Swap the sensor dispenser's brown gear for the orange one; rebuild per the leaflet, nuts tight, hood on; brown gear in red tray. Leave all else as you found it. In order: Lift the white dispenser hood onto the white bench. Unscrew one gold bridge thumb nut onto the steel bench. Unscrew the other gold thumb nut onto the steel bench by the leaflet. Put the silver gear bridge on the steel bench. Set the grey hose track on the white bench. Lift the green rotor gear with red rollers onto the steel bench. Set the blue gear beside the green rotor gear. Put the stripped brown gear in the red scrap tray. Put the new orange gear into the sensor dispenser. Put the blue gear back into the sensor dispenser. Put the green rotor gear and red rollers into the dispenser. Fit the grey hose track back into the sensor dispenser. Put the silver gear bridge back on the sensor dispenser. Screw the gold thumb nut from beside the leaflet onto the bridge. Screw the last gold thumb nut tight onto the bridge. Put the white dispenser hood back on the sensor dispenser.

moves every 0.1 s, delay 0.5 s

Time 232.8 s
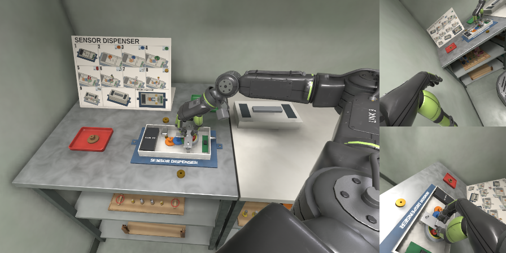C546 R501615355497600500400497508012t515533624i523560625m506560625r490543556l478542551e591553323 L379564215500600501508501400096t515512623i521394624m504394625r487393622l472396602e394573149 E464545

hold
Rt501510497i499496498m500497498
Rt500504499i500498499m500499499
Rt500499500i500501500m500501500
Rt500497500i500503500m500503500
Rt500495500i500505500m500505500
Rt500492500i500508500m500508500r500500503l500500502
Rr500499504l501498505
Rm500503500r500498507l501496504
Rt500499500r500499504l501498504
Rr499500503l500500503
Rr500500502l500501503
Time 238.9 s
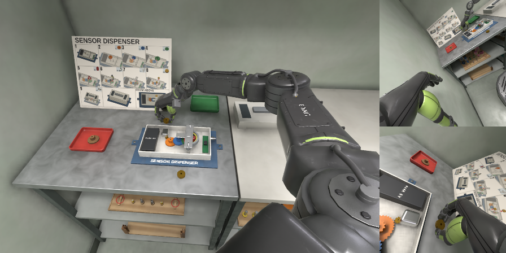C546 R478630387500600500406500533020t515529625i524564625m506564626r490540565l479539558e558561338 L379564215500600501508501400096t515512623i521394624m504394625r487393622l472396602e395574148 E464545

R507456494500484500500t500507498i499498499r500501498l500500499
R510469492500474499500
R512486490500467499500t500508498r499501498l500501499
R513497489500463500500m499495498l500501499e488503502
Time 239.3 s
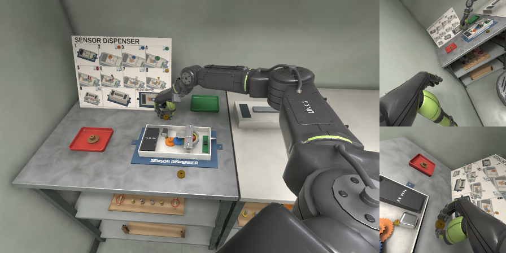C546 R478625387500600500406500533020t515529625i524564626m507564626r490540562l479540555e559558338 L379564215500600500508500400096t515512623i521394624m504394625r487393622l472396602e395574148 E464545

R513500489500462500500i500497499l500501499
R513501488500462500500r500501499
R513502488500463499500
R513501488500463499500
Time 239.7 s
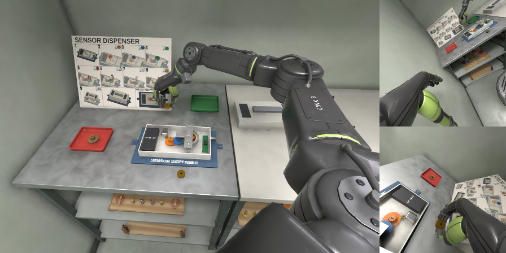C546 R481607385501600500400501503020t515529624i524564625m507564626r490541559l479540554e561553338 L379564215500600501508501400096t515512623i521394624m504394625r487393622l472396602e395574148 E464545

R513501488500463499500
R514501488501463499500e476497503
R514501488501462499500e479495501
R514501489500462499500e481496499
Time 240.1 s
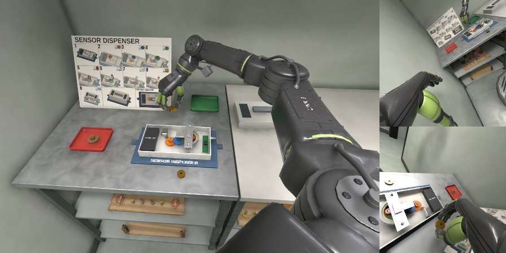C546 R487607380500600500414500449019t515529624i524563625m506564625r490542558l478541553e555555339 L379564215500600501508500400096t515512623i521394624m504394625r487393622l472396602e395574148 E464545

R514502488500463499500e485498501
R514501488501463499500e492499501
R514500488501462499500e498495500
R513501489500463499500e501489499
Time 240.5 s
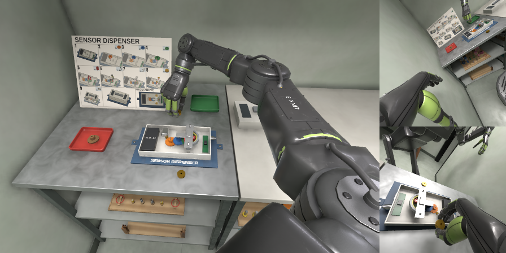C546 R492608375500600501453500412019t515529624i524563625m506564625r490543558l478541553e545555340 L379564215500600501508500400096t515512623i521394624m504394625r487393622l472396602e395574148 E464545

R513501489500464499500e502487501
R511503491500472499500e504492500
R508507494500480499500e504497500
R505506497500490500500
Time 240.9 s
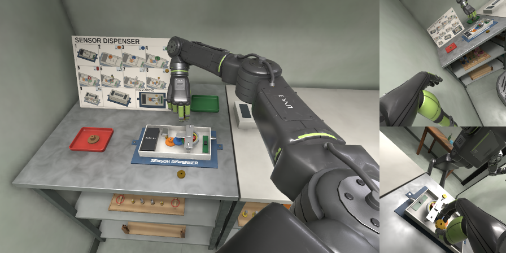C546 R498608370499600500508501400019t515529624i524563625m506564625r490543558l478541553e540554340 L379564215500600501508501400096t515512623i521394624m504394625r487393622l472396602e395574148 E464545

R502501499500497500500
hold
hold
hold
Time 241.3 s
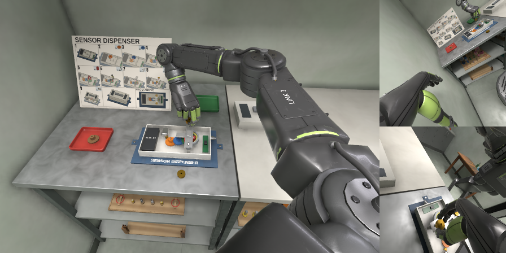C546 R502609366500600500553500415019t515529624i524563625m506564625r490543558l478541553e541550341 L379564215500600501508501400096t515512623i521394624m504394625r487393622l472396602e395574148 E464545

hold
hold
hold
hold
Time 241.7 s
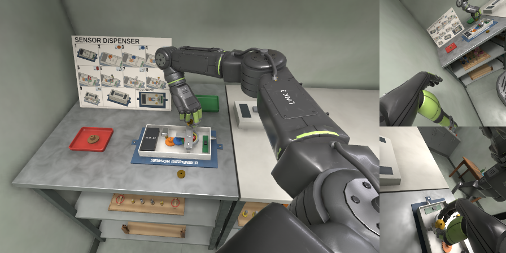C546 R503611366500600500558500418019t515529624i524563625m506564625r490543558l478541553e542550341 L379564215500600501508500400096t515512623i521394624m504394625r487393622l472396602e395574148 E464545

R501499500
R502500501
R502501501
R501503500
R501504499
R501504499
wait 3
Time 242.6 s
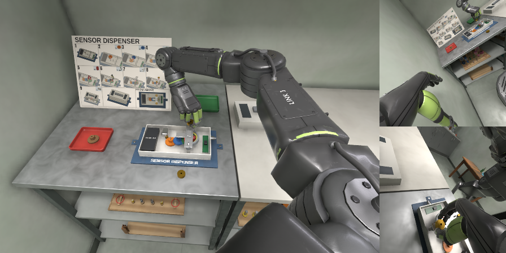C546 R503611366500600500558500418019t515529624i524563625m506564625r490543558l478541553e542550341 L379564215500600501508501400096t515512623i521394624m504394625r487393622l472396602e395574148 E464545

R501498500
R501493500
R501494500
hold
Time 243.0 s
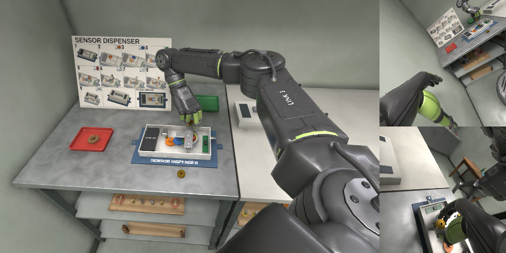C546 R503612366500600500558500418019t515530624i524563625m506563625r490543558l478541553e541550341 L379564215500600501508501400096t515512623i521394624m504394625r487393622l472396602e395574149 E464545

hold
hold
hold
hold
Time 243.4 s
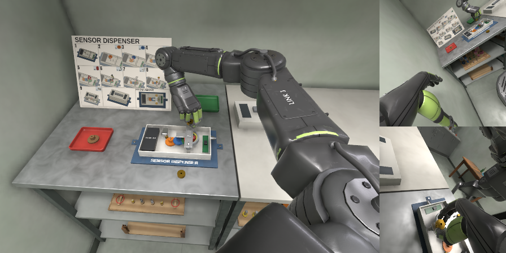C546 R503610366500600500558500418019t515529624i524563625m506563625r490543558l478541553e542550341 L379564215500600501508500400096t515512623i521394624m504394625r487393622l472396602e395574148 E464545

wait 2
R501500499
R501502499
R501503500
R501504500
R501504499
R501503499
hold
R502500499
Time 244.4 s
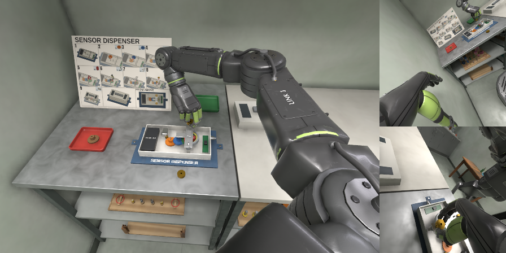C546 R503611366500600500558500418019t515529624i524563625m506563625r490543558l478541553e542550341 L379564215500600501508501400096t515512623i521394624m504394625r487393622l472396602e395574148 E464545

hold
hold
R501502500
R501503500
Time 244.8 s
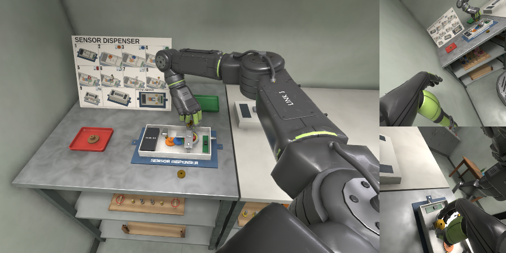C546 R503612366500600500558500418019t515529624i524563625m506563625r490543558l478541553e541551341 L379564215500600501508500400096t515512623i521394624m504394625r487393622l472396602e395574148 E464545

hold
R502500499
hold
hold
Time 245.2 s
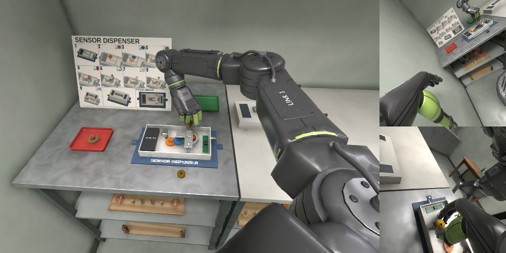C546 R503613366500600500558500418019t515529624i524563625m506563625r490543558l478541553e542551341 L379564215500600501508501400096t515512623i521394624m504394625r487393622l472396602e395574148 E464545

Rt499511498i499498500m501496499r500500499l501500499
R501500500500503501500t499513497i499497499m501495498
R501500500500521501500r500500499l500500499
R501500500500541500500t500513496r500501499l500500499e515504499
R501499500499550500500
R501499500499552501500t502512497m499494498e532502498
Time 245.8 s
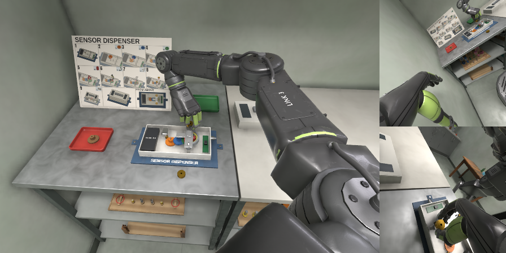C546 R503614366500600500558500418019t515528625i524562625m506562625r490543558l478541553e541552341 L379564215500600501508501400096t515512623i521394624m504394625r487393622l472396602e395574148 E464545

R502499500500552501500
R502498500500552501500
R501498500500552502500e548499489
R501498501500551502500
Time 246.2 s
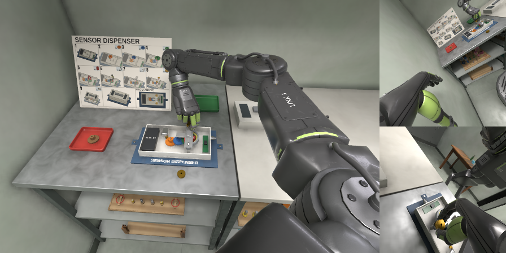C546 R503614366500600501530501405019t513529625i523562625m507563625r490543557l478542552e544553341 L379564215500600501508501400096t515512623i521394624m504394625r487393622l472396602e395574148 E464545

R501498501500552501500
R501498501500551501500
R501498501500548502500t502510497i499494499m500492497r500500499
R501497501500544502500
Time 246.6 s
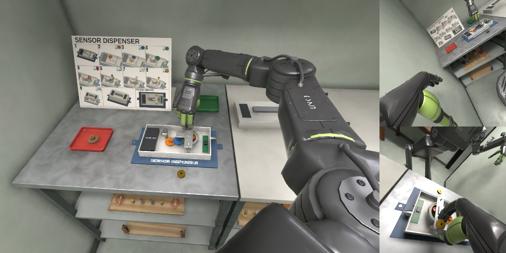C546 R503614366501600500454501411018t513530624i524563625m506564625r490543556l478541551e560554338 L379564215500600501508501400096t515512623i521394624m504394625r487393622l472396602e395574148 E464545

R501498501500539501500e521492486 Le500500499
R501498500501536500500
R501498500501535500500
R501498500500534501500
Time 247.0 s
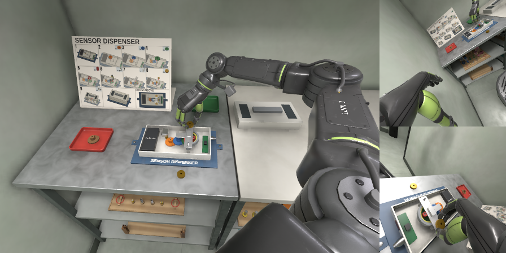C546 R503614366502600500405501468018t514530624i524564625m506564625r490543556l478541551e579553331 L379564215500600501508501400096t515512623i521394624m504394625r487393622l472396602e395574148 E464545

R501498500500534501500
R501498500500534500500
R501498500500536500500
R501498500500541500500
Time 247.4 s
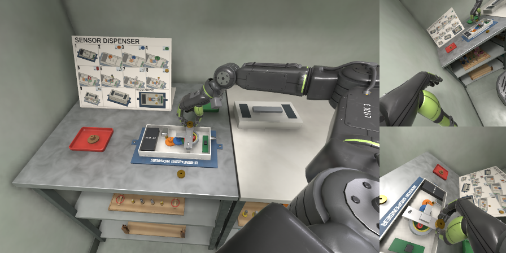C546 R503614366501600499404501528018t516530624i524564625m507564625r490543556l478541551e589550325 L379564215500600501508500400096t515512623i521394624m504394625r487393622l472396602e395573148 E464545

R501499500499546500500
R500499500499548500500
R501499500499550500500e458499522
R501499500499552500500
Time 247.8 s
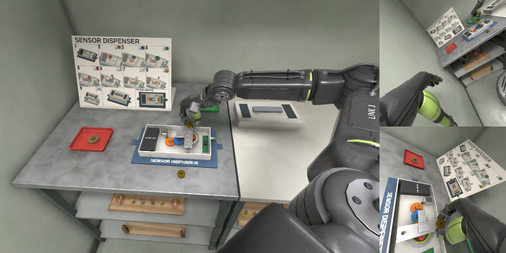C546 R503614366500600499431501572019t516530624i524564625m507564625r490543556l478541551e590550324 L379564215500600501508500400096t515512623i521394624m504394625r487393622l472396602e395573148 E464545

R501499500499552499500
R501499500499552499500
R501500500499551500500e459499510
R501500500499551500500e459484508 Le501500499
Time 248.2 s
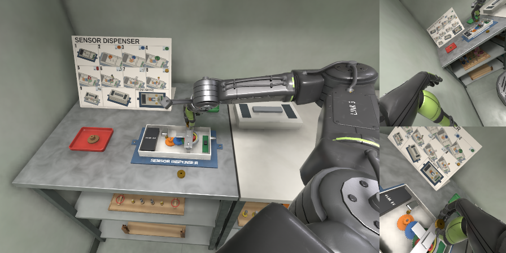C546 R503614367500600499481500598019t516530624i524564625m507563625r490543556l478541551e580552331 L379564215500600501508501400096t515512623i521394624m504394625r487393622l472396602e395573148 E464545

R501499500499548499500e463477505 Le500500500
R501499500499539500500e472481502
R501499500500527500500e484487500
R502498500500513500500
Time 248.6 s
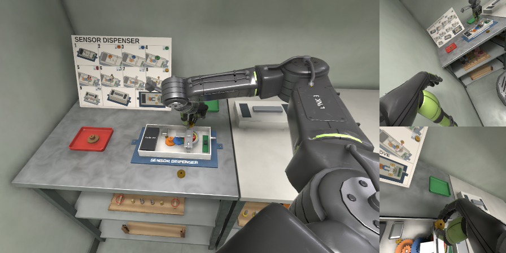C546 R503613367500600500563500578019t515529624i524562625m507562625r490543556l478541551e561553338 L379564215500600501508501400096t515512623i521394624m504394625r487393622l472396602e395573148 E464545

hold
R501499500
hold
R501499500500499501500t501508498i499498499m500496498
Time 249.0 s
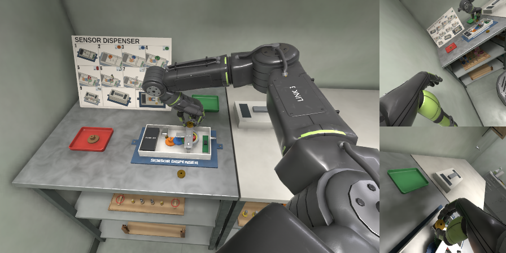C546 R503614367500600500598500520018t515529624i524562625m507562625r490543556l478541551e546546340 L379564215500600501508501400096t515512623i521394624m504394625r487393622l472396602e395573148 E464545

R501499500500496501500t500502500i500499500m500499500e500495500
R501499500500489500500t500498500i500501500m500501500e502489499
R501499500501471500500t500497500i500503500m500504500e510485498
R501499500501456500500t500496500i500504500m500504500
R502499499500450500500m500503500
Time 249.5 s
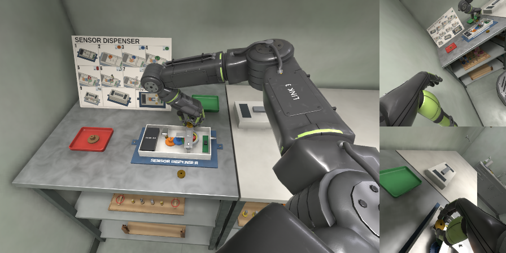C546 R503614367500600500600500508019t515529624i524562625m507562625r490543556l478541551e544544340 L379564215500600501508501400096t515512623i521394624m504394625r487393622l472396602e395573148 E464545

R502499499500449500500t500499500i500503500m500502500r500499502l500499502
R502499499501449500500m500502500r500498506l500498505
R501499500501450500500r500499504l500499504
R501499500501449500500i500501500r500497504e545504485
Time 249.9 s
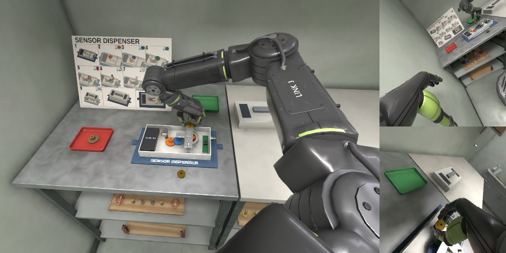C546 R503614367500600500595500530023t515526625i524564625m507565625r490543556l478541551e546540340 L379564215500600501508500400096t515512623i521394624m504394625r487393622l472396602e395573148 E464545

R501499500501449500500r500498504l501500502
R501498499500449500500
R502498500500452501500l500500502
R502499501501457501500r500501501l500500502
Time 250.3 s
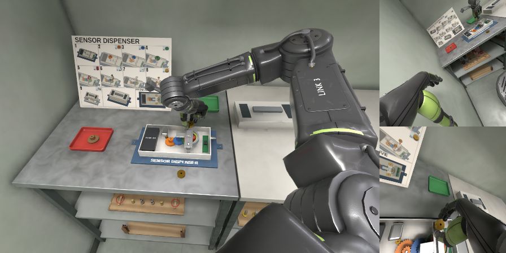C546 R503614367500600499548500588029t515524625i524568625m507568625r490542558l478540553e561539337 L379564215500600501508501400096t515512623i521394624m504394625r487393622l472396602e395573148 E464545

R501499501501461501500r500501501
R500499502500465500500r500501501
R501499502500468500500r500500501l500499501
R501499502500469500500
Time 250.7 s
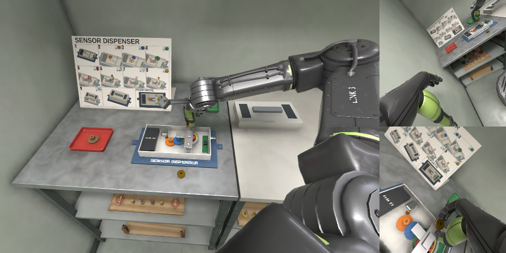C546 R502614366501600499474501597029t515525625i524569625m507569625r490539564l479540557e580541330 L379564215500600501508501400096t515512623i521394624m504394625r487393622l472396602e395574148 E464545

R501500501501469501500e498506502
R500500501501468500500
R501500501500467500500
R499499500500464500500
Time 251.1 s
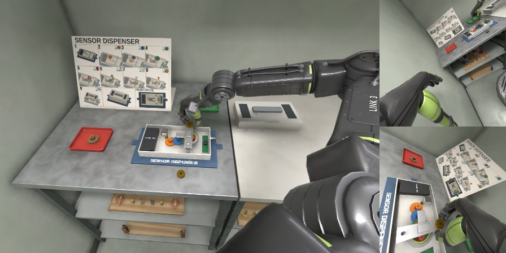C546 R502614366501600500423501564030t515524625i524569625m507569625r490540565l479540559e588544325 L379564215500600501508501400096t515512623i521394624m504394625r487393622l472396602e395574148 E464545

R499500499501458500500
R499500499501452500500
R500500500500449500500e458503520
R500500500500449499500
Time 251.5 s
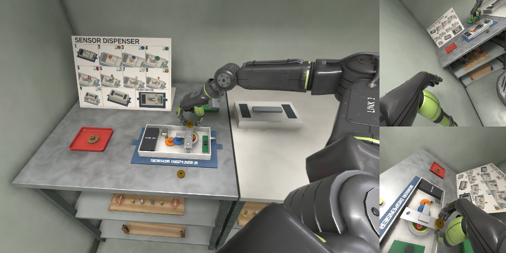C546 R503614367501600500403501522030t515524625i524569625m507569625r490540566l478539559e587545326 L379564215500600501508501400096t515512623i521394624m504394625r487393622l472396602e395573148 E464545

R499499500501448499500
R500500499501448499500e451501512
R501500499501449499500
R501499499502449499500
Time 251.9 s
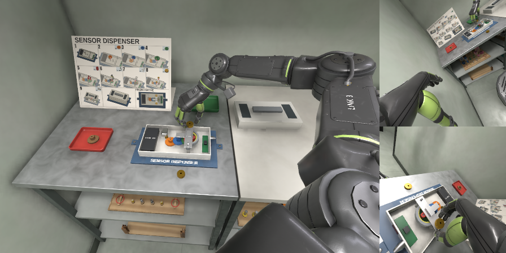C546 R503614367500600501408500461030t515524625i524569625m507569625r490540566l478539559e577548332 L379564215500600501508501400096t515512623i521394624m504394625r487393622l472396602e395573148 E464545

R501500499502449499500e464497503
R501500500502451498500
R502499501501460498500
R502499500501471499500e488493500
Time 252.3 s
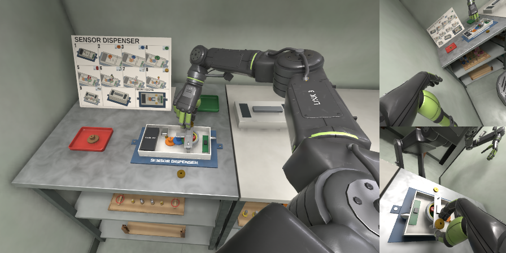C546 R502614366499600500461500408030t515524625i524569625m507569625r490540566l478539559e557549339 L379564215500600501508500400096t515512623i521394624m504394625r487393622l472396602e395573148 E464545

R502499500501486499500
hold
hold
hold
